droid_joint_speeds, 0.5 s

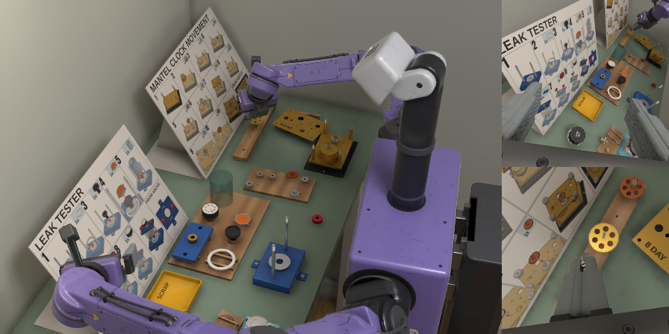R joints 74 90 96 102 34 84 51, 485 -583 109, 28 -42 -86, -83 -55 0, 3. L joints 146 50 29 91 22 -66 125, 563 193 343, 19 -85 -50, -94 -31 16, 94. Torso joints 785. Base. Camera 51 1129 1461, 19 -73 -66, -97 -24 0

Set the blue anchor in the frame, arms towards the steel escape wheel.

[-0.08, 0.55, 0.22, 0.47, 0.15, 0.07, -0.12, 1.00, 0.00, 0.00, 0.00, 0.00, 0.00, 0.00, 0.00, 0.00, 0.002, 0.000, 0.000, 0.000]
